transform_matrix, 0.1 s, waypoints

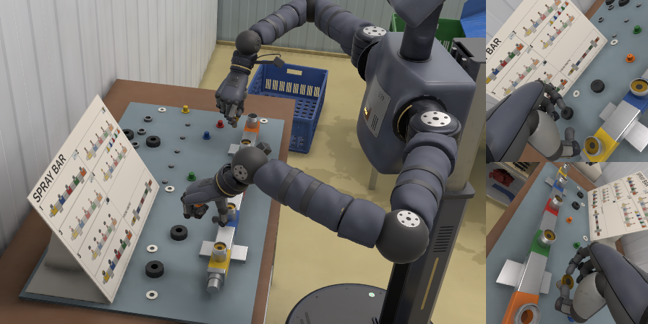R 434 -232 105, 1 0 -100, 50 87 0, 9, tips 18 29 107, 18 63 109, 7 44 65, -10 41 58, -22 41 53. L 559 253 152, 0 0 -100, -82 58 0, 20, tips 17 -23 106, 17 -72 108, 7 -43 74, -10 -40 66, -22 -39 59. Camera 665 1330 1063, -14 -81 -57, -99 13 5
right matrix: -0.867 0.499 0.007 0.434 0.499 0.867 -0.002 -0.232 -0.007 0.002 -1.000 0.105; gripper: 0.009; thumb: 0.018 0.029 0.107; index: 0.018 0.063 0.109; middle: 0.007 0.044 0.065; ring: -0.010 0.041 0.058; little: -0.022 0.041 0.053
left matrix: -0.577 -0.817 0.000 0.559 -0.817 0.577 0.001 0.253 -0.001 0.001 -1.000 0.152; gripper: 0.020; thumb: 0.017 -0.023 0.106; index: 0.017 -0.072 0.108; middle: 0.007 -0.043 0.074; ring: -0.010 -0.040 0.066; little: -0.022 -0.039 0.059

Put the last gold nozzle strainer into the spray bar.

right matrix: -0.910 0.414 -0.002 0.399 0.414 0.910 -0.001 -0.256 0.002 -0.001 -1.000 0.130; gripper: 0.000; thumb: 0.018 0.035 0.104; index: 0.020 0.054 0.104; middle: 0.007 0.044 0.063; ring: -0.010 0.041 0.057; little: -0.021 0.041 0.051
left matrix: -0.570 -0.822 0.004 0.559 -0.822 0.570 -0.004 0.254 0.001 -0.006 -1.000 0.152; gripper: 0.021; thumb: 0.016 -0.022 0.106; middle: 0.007 -0.043 0.075; little: -0.021 -0.039 0.059
